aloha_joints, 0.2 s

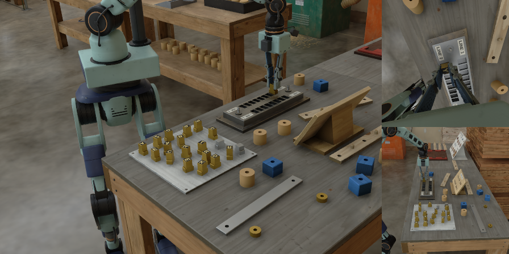R joints -55 49 13 79 -12 53 -40, 295 528 68, 0 0 -100, 93 36 0, 19. Torso joints 399. Base. Camera 1637 -174 704, -85 24 -47, 31 95 -7
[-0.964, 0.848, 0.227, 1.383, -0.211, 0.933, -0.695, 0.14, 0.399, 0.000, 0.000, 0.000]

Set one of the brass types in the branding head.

[-0.964, 0.856, 0.226, 1.384, -0.213, 0.923, -0.694, 0.08, 0.399, 0.000, 0.000, 0.000]
